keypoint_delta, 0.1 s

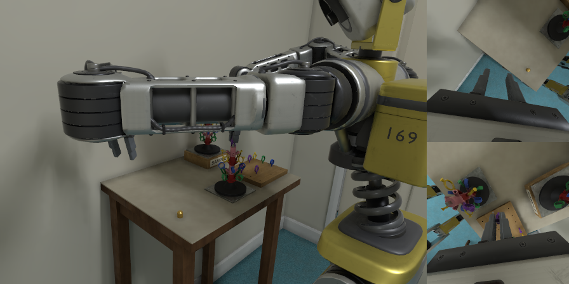R 84 305 969, -4 100 -3, -52 0 86, 9. L -215 281 726, 10 94 32, 95 0 -30, 36. Base. Camera 454, 2 31 95, 100 -5 0

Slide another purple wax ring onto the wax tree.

R438483467527500516538500511 L500499500500501500500501500 B500500500
